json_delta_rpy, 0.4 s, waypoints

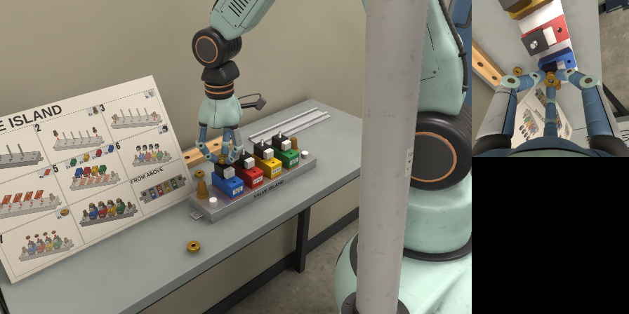R 360 121 118, 0 0 -100, -60 80 0, 20, tips 0 -17 146, 17 8 146, -15 10 146. Base. Camera -241 555 586, 66 -52 -54, -63 -78 -3

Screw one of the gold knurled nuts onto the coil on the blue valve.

{"arm": {"position": {"x": 0.2, "y": 1.0, "z": -1.0}, "rotation": {"roll": -0.1, "pitch": 0.5, "yaw": -54.6}, "grip": 0.03, "thumb": {"thumb_x": 0.0, "thumb_y": 8.4, "thumb_z": -3.9}, "index": {"index_x": -12.0, "index_y": -2.9, "index_z": -5.0}, "middle": {"middle_x": 9.0, "middle_y": -8.0, "middle_z": -5.0}}, "base": {"forward": -0.1, "left": 0.1, "turn_left": 0.0}}
